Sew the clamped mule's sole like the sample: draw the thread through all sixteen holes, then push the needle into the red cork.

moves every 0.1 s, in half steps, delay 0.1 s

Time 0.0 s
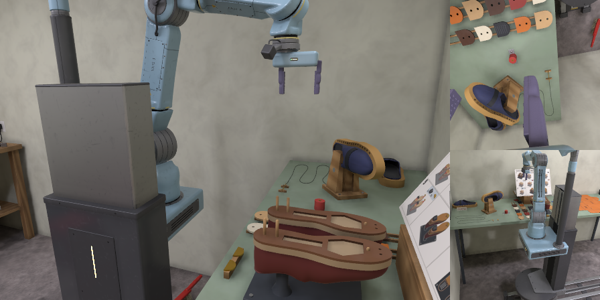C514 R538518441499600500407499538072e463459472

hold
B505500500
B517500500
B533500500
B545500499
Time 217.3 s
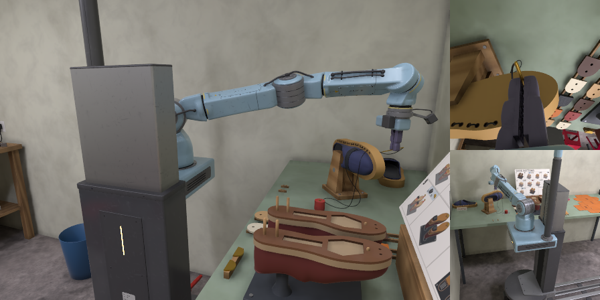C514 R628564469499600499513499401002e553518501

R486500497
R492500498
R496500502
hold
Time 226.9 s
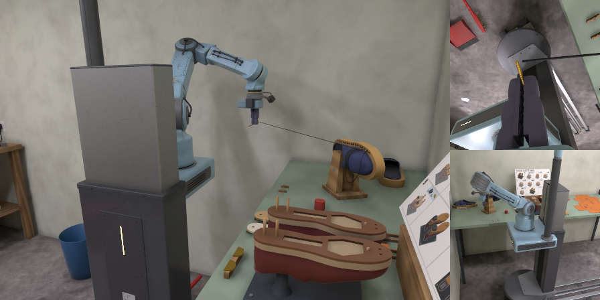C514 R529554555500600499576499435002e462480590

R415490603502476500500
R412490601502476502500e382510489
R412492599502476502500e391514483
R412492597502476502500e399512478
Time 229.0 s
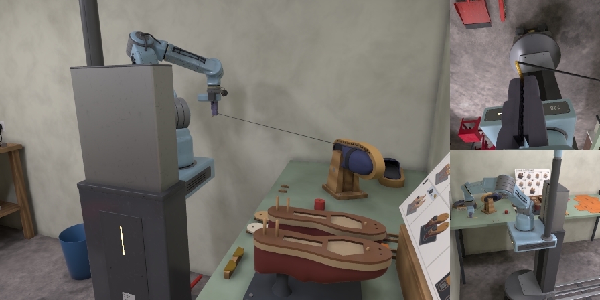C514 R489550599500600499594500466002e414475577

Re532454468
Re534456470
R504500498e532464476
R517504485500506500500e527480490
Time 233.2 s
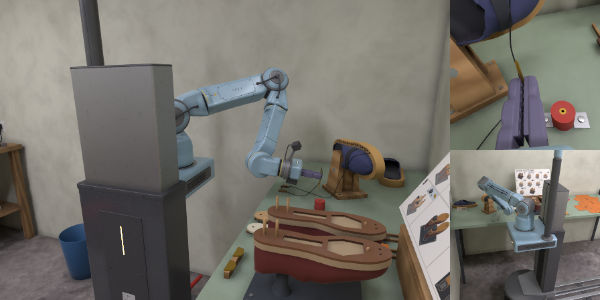C514 R577587480595516473473500404002e547514541

R495506482500500498500
R492510471498500496500
R490512467498500496500
R492512469498500496500
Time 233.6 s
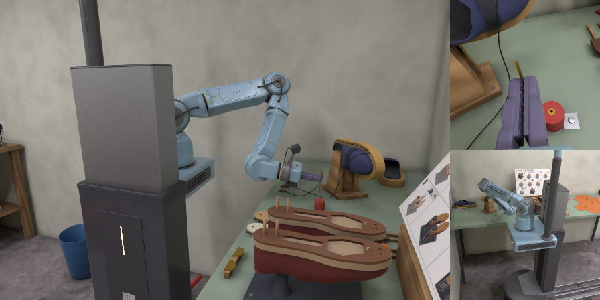C514 R575589474595514473473500404002e549521538

R494512476
R497512486500500498500
R498514494
hold
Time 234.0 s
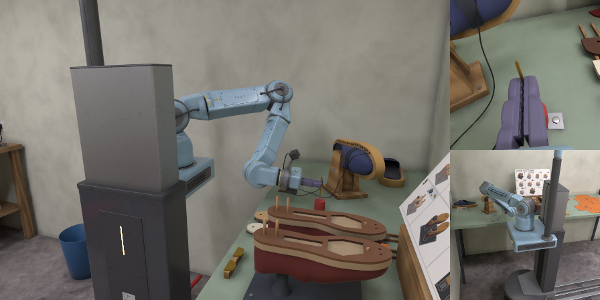C514 R574591471595512473473500404002e550527536

hold
hold
R500504500
R500508500498500498500e505500488
R500510500e505502482
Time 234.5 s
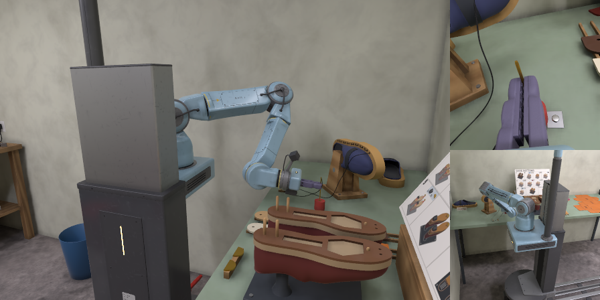C514 R574592471595513473473500404002e550527536

R500512500e505502484
hold
hold
hold
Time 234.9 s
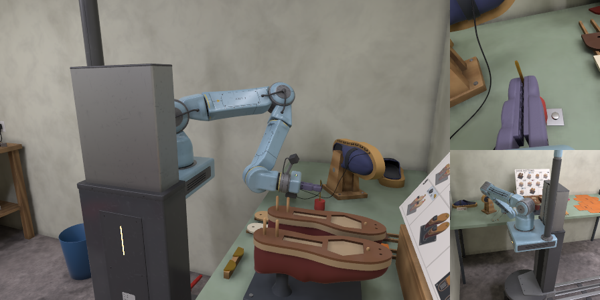C514 R574594471596511473473499404002e551528533

R500508498e503502490
R500516498e505506484
R500518500e505506482
R500514502e505500484
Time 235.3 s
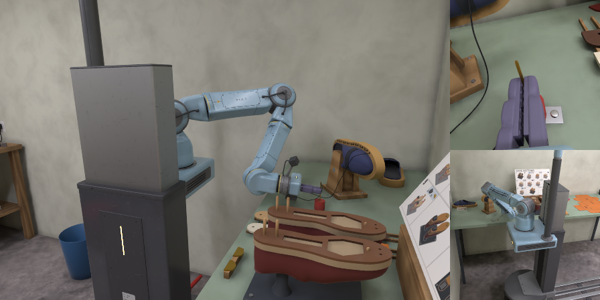C514 R574596471596511473473499404002e552528531

R502510500
R502508500
hold
hold
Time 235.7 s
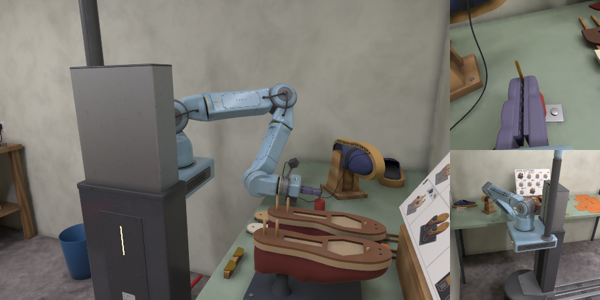C514 R574597471596510473473500404002e552529529

R502500500500500500500
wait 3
R500500500
hold
hold
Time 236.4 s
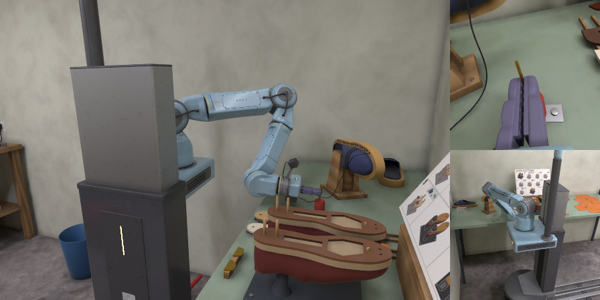C514 R574597471596510473473500404002e552529529

hold
R500500500500500500516
hold
hold
hold
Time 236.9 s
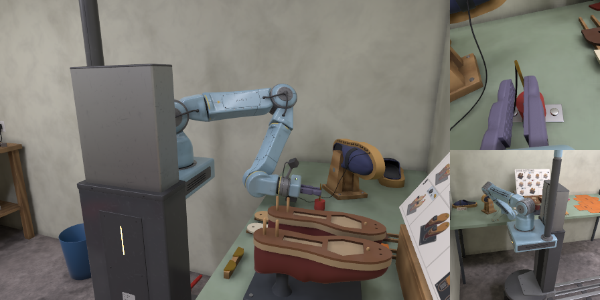C514 R574597471596510473473499404022e552529529

R498500500500500500510
R494504500
R486508501502500504529
R472504504503500508500
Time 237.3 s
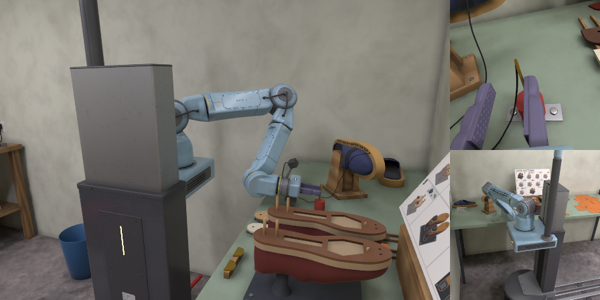C514 R574597471596511473473499404032e552530530

R461494508503500512534
R467482508506500524500
R478472505510500535500
R490470501512500537500
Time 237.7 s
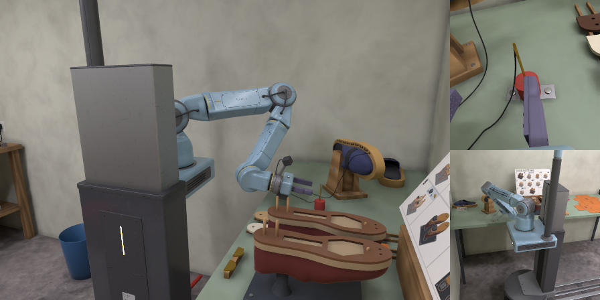C514 R566595472593526473473500404072e551518528

R500470500512500539500e465370478
R506470498512500539500e457386507
R500466500511500541500e448394523
R486458505513500545500e436390526
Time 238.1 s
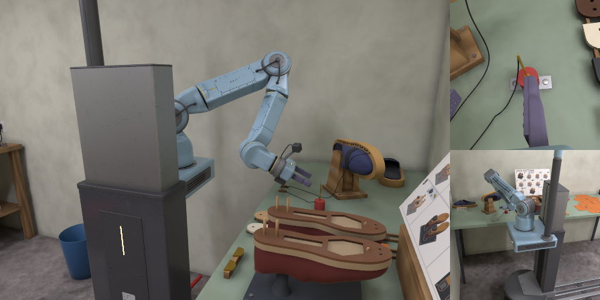C514 R566589472582553477473500404072e542493528

R474452506511500545500e427392519
R480456505508500531500e437414506
R492468501505500518500e454440495
R498484500e476468493
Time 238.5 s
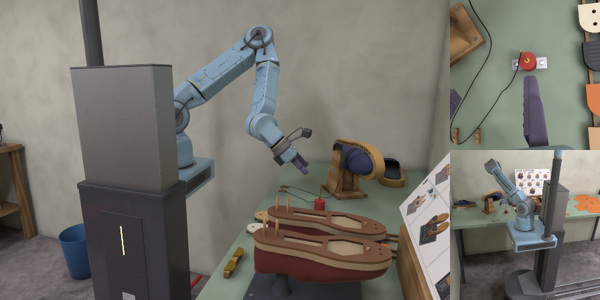C514 R562579473565574482473500404072e529474530

R500496500500500504500e494490498
hold
R500500500500500500500
R500500500
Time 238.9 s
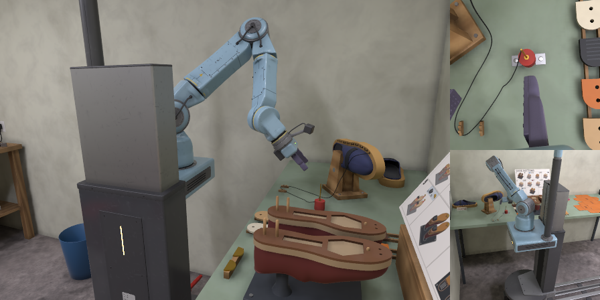C514 R562578473563576482473500404072e529472529

hold
hold
hold
hold
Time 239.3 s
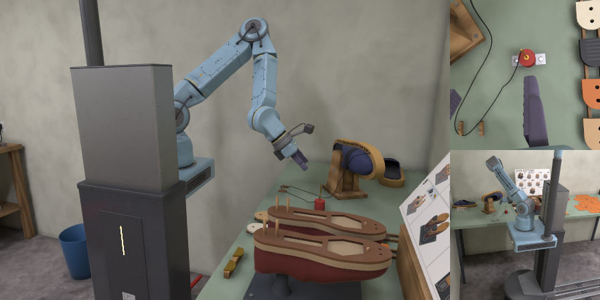C514 R562578473563576482473500404072e529473529

hold
hold
hold
hold
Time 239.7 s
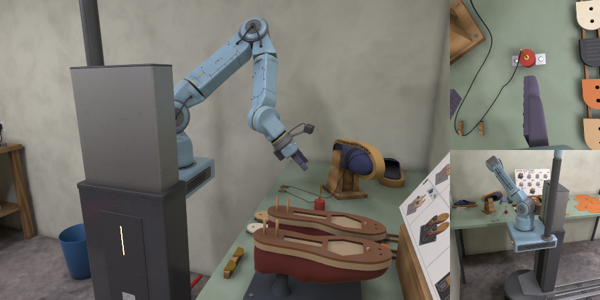C514 R562578473563576482473500404072e529473529

done
